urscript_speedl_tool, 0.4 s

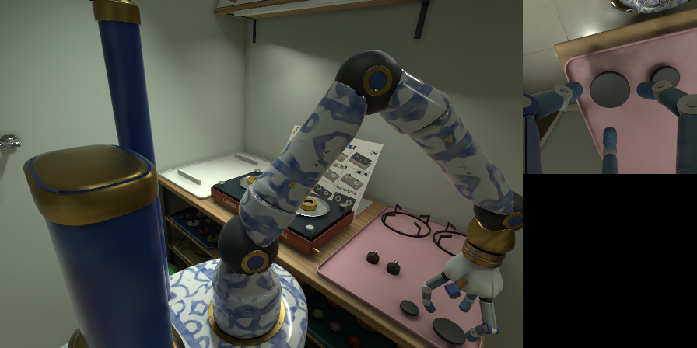R 425 467 396, 0 100 -1, -5 1 100, 69, tips 0 -43 145, 37 22 146, -37 21 145. Base. Camera 527, 2 38 92, 100 -4 0

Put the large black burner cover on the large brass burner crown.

speedl(in_tool([-0.007, 0.004, 0.056, 0.00, 0.00, 0.00]), a=5)
rq_move(130)
set_thumb([0.000, 0.000, 0.000])
set_index([0.000, 0.000, 0.000])
set_middle([0.000, 0.000, 0.000])
set_base([0.000, 0.000, 0.000])
